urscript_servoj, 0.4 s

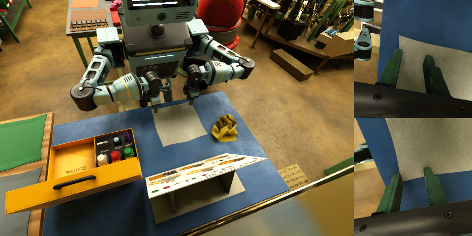R joints 115 29 -90 131 -94 91 11, 342 -82 35, 1 1 -100, 100 1 1, 33. L joints 110 40 -85 137 85 -95 6, 338 138 34, 0 1 -100, 100 1 0, 33. Torso joints 380. Base. Camera 991 -206 812, -56 23 -80, 31 95 6
servoj([2.0072, 0.5147, -1.5689, 2.2878, -1.6442, 1.5815, 0.1894]) # right
rq_move(179) # right
servoj([1.9216, 0.7031, -1.4838, 2.3850, 1.4802, -1.6554, 0.1125]) # left
rq_move(179) # left
set_torso([0.380])
set_base([0.000, 0.000, 0.0000])

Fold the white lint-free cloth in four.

servoj([1.9751, 0.5179, -1.5973, 2.2765, -1.6942, 1.5644, 0.1773]) # right
servoj([1.8849, 0.7054, -1.5130, 2.3706, 1.4223, -1.6373, 0.0965]) # left
